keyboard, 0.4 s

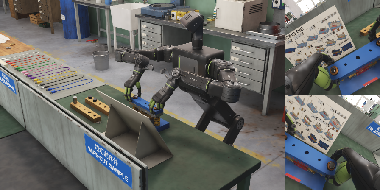R -69 813 1790, 10 99 -12, -78 0 -62, 50, tips 15 13 124, 23 77 125, 6 78 125, -10 43 56, -22 42 51. L 57 812 1633, -10 98 16, 80 -1 60, 50, tips 16 -14 125, 25 -79 125, 6 -78 125, -10 -43 56, -22 -42 51. Base. Camera 939, -1 41 91, 100 3 0

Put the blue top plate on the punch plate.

R> f2 s1 z7 thumb -5 -45 12 index 2 27 5 middle 1 25 7 L> f3 z8 thumb -3 45 12 index 1 -26 5 middle 0 -26 6
